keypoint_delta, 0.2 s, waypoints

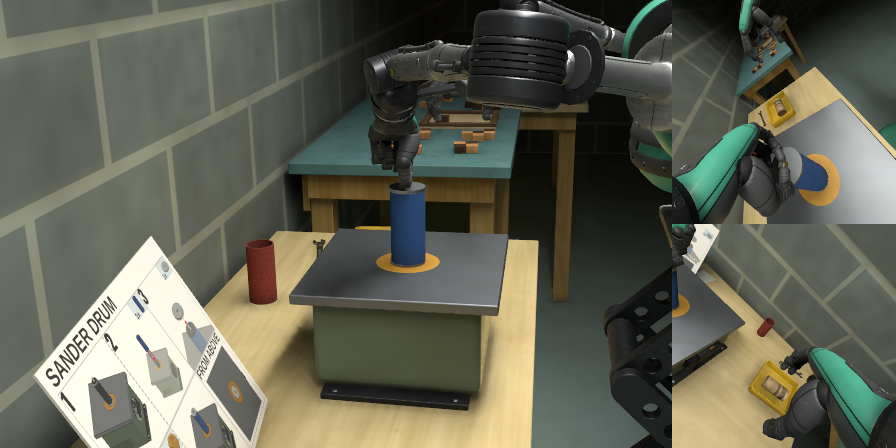R 225 293 1601, 1 100 1, -100 1 7, 76, tips 15 1 125, 24 92 126, 6 92 125, -10 40 66, -22 39 59. L 94 347 1280, -1 100 -1, -9 -1 -100, 1, tips 17 -36 106, 18 -58 108, 6 -45 63, -10 -42 56, -22 -41 51. Base. Camera 633, -1 30 95, 100 4 0

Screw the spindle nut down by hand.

R500500501504500498495500499t500499500i500500500m500500500r500500499l501500499 L500500499495501509509500495t501493497i502509495m500501500r500501501l501501501 B500500500
